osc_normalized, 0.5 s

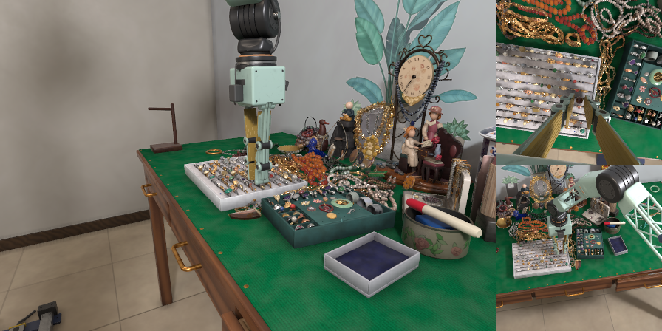R 776 501 63, 0 0 -100, -4 -100 0, 26. Camera 429 -107 286, 45 85 -28, 88 -47 -2

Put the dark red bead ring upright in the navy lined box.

[0.000, 0.000, -0.004, -0.001, 0.002, -0.008, 1.00]
